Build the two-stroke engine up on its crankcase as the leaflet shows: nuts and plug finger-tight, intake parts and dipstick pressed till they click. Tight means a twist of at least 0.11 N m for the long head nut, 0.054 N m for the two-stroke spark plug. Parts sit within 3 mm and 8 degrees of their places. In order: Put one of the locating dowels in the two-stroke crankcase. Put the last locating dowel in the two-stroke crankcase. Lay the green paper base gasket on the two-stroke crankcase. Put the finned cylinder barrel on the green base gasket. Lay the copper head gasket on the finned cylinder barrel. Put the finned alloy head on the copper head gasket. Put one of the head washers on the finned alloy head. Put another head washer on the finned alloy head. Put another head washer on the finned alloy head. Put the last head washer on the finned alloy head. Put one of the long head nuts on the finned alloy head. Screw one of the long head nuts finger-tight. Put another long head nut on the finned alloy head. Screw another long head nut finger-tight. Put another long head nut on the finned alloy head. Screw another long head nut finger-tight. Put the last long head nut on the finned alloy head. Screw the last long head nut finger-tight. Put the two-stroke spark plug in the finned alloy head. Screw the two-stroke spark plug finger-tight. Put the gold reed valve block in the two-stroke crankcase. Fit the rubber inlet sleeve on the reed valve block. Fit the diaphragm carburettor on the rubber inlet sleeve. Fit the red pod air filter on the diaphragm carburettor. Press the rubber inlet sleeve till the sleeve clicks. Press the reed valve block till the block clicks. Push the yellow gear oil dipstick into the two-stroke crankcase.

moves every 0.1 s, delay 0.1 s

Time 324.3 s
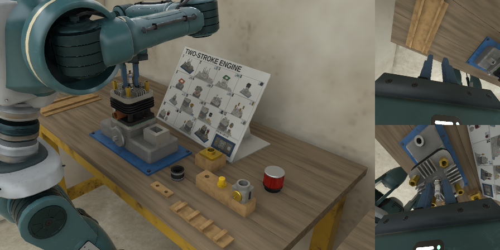C528 R453608513500600500581500559024e505545461 L376599581500600500583500445022e312551543

R500500500500441500500e500499500
R500500500500441500500
R500500500500441500500
R500501500500441500500
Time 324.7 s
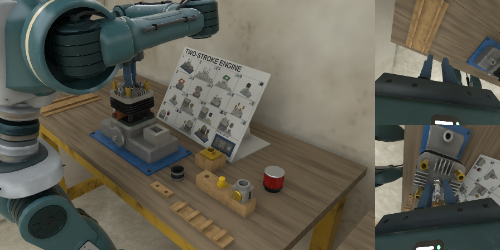C528 R453608513500600499507501600024e505546461 L376599581500600500583500445022e312551543

R500500500500441500500e500499500
R500500500500442501500
R500500500500442501500
R500500500500441500500
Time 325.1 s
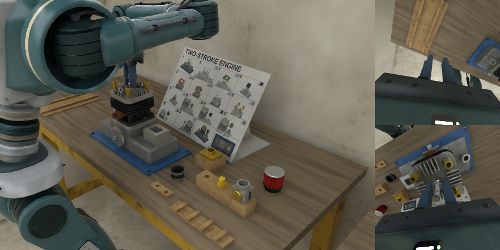C528 R453608513500600499421501562024e505546461 L376599581500600500583500445022e312551543

R500500500501443500500e500499500
R500500500501453500500
R501500500500467500476
R500500500500482500500
